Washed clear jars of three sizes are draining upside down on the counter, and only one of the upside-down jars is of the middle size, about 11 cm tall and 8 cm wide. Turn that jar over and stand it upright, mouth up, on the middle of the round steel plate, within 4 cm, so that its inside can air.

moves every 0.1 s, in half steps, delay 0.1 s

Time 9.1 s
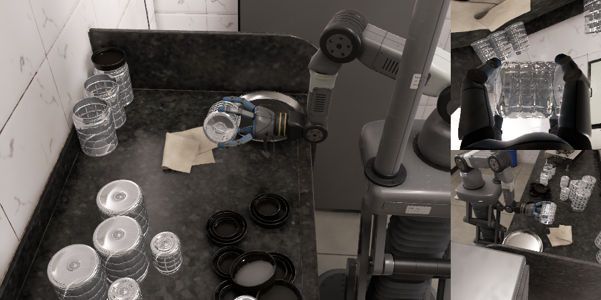C544 R498711499401500515492413451111t500442624i566500624m500566625r441500624e563644485

R548498556592516481500i460498501m499463502r537498497
R548498556590516479500i460498501m499463502r537498497
R548498556588516476500i460498501m499463502r537498497
R548498558589516473500i460498501m499463502r537498497
R550498558589516471500i460498501m499463502r537498497
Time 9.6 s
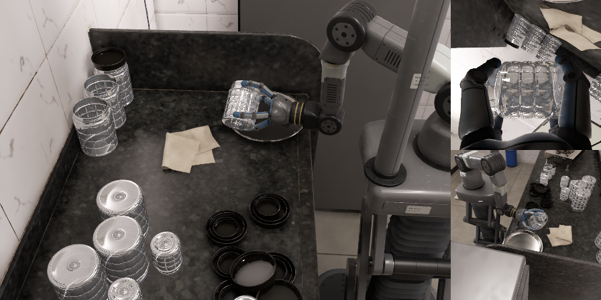C544 R511712515405501530470482406111t500442624i566500624m500566625r441500624e568644494

R550498558586516468500i460498501m499463502r537498497
R550502556582518467500i460497501m499463502r537498497
R548506556576516467500i460497501m499463502r537498497
R543522549559514472500i460497501m499463502r537497497
R537538540541512480500i460497501m499464502r537497497
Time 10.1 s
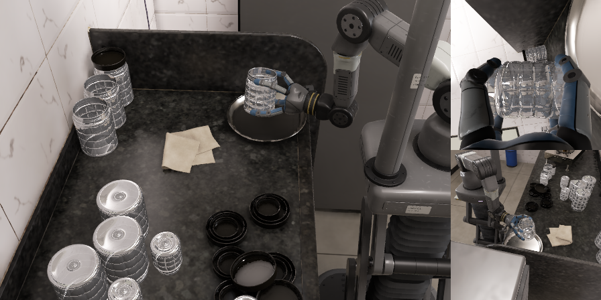C544 R524713531410500544464558427111t500442624i566500624m500566625r441500624e576645503

R523548524522508489500i460497501m499464502r538497497
R511544508509504495500i460497501m499464502r538497497
R504526501i460497501m499464502r538497497
Ri460497501m499464502r538497497
Ri460497501m499464502r538497497
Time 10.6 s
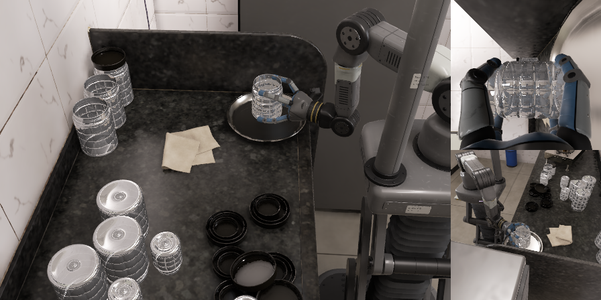C544 R528723536413500549466571439111t500442624i566500624m500566625r442500624e578655507

Ri460497501m499464502r538497497
Ri460497501m499464502r538497497
Ri460496501m499464502r538497497
Ri460496501m499464502r538497497
Ri460496501m499464502r538496497
Ri460496501m499464502r538496497
Ri460496501m499464502r538496497
Ri460496501m499464502r538496497
Ri460496501m499464502r538496497
R501504496i460496500m499464502r538496497
R501518496i460496500m498464502r538496497
R502526498i460496500m498464502r538496497
R502526498i460496501m498464502r538496497
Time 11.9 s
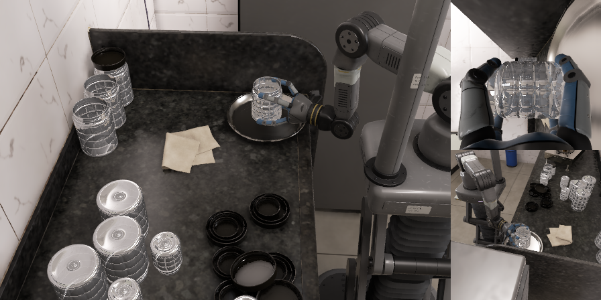C544 R527726536413500549465571438111t500442624i565500624m500566625r442500624e577657507

R502522498i460496501m498464502r538496497
R502518498i460495501m498464502r538496497
R502510498i460495500m498465502r538496496
Ri460495500m498465502r538496496
Ri461495500m498465502r538496496
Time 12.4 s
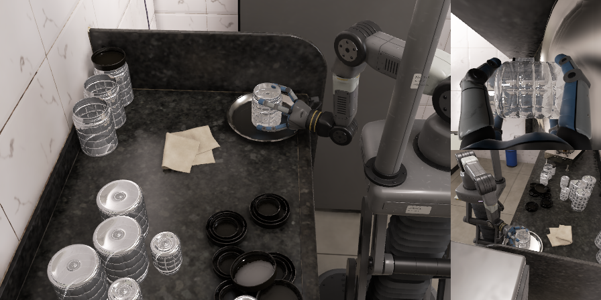C544 R528731536413499549465571439111t500442624i565500624m500566625r441500624e578663507

Ri461495500m498465502r538496496
Ri461495500m498465502r538495496
Rt500511501i480498503m499482503r520498501
Rt500499500i500500501m500500501r500500501
Rt500498500i502500500m500502500r498500500
Rt500496500i503500500r496500500
R502500498498500500500t500490500i503500500m500501500r490500500
Rt500488499i504500500m500502500r488500499
Rt500491499i503500500m500503499
Ri504500499m500503499r497500499
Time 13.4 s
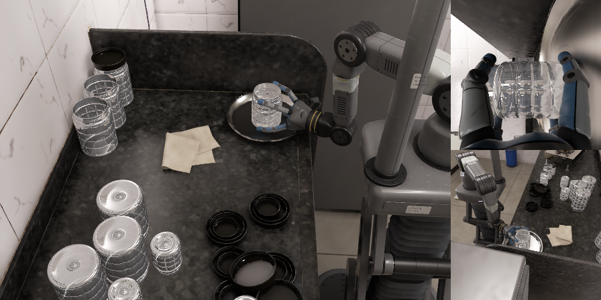C544 R528731536413500549465570438126t500431624i570500624m500570624r430500624e578664507

R502496498m500503499
R505492497i504500498
R513488492i504500498m500502499
R526482486i501500499m500499500
R542476476500498500500i499500500
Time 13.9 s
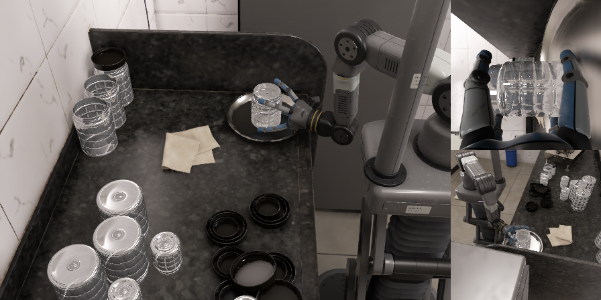C544 R529730535413500549465570438126t500427623i574500623m500574623r428500623e578662508

R558466466500492500500
R564460465500486502500
R559456468502484502500
R546458474502486502500
R531466480
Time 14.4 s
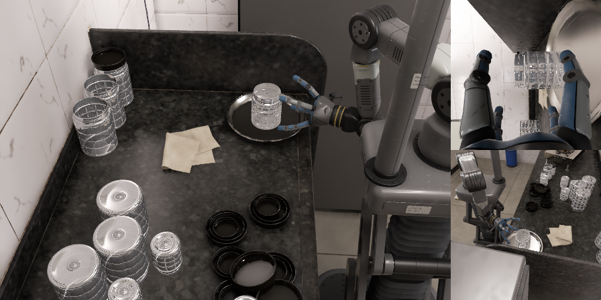C544 R543722527409500542470570435126t500427623i573500623m500573623r427500623e588655514

R518478486500496500500
R509488493
hold
hold
hold
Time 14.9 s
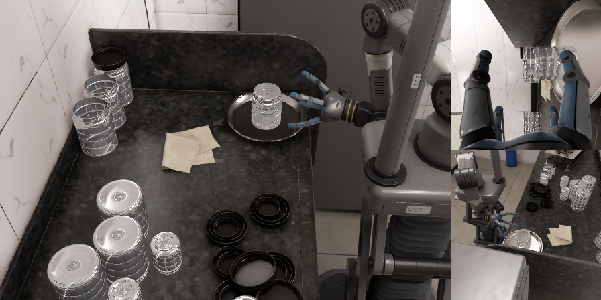C544 R547717525408501539473570434126t500427623i573500623m500573623r427500623e593651517

hold
hold
hold
hold
hold
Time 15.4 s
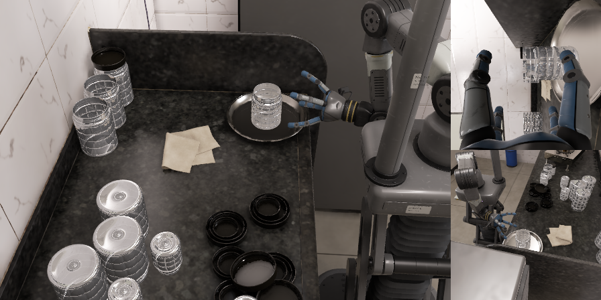C544 R547717525408500538473570434126t500427623i573500623m500573623r427500623e593651517

hold
hold
hold
hold
hold
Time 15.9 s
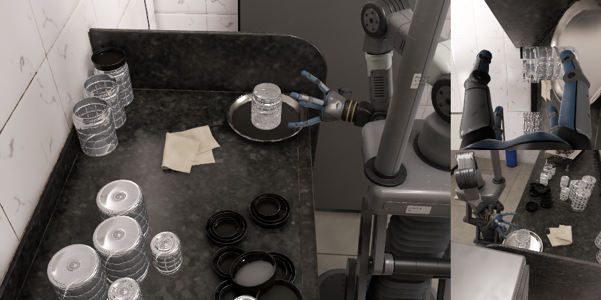C544 R547717525408500538473570434126t500427623i573500623m500573623r427500623e593651517

done
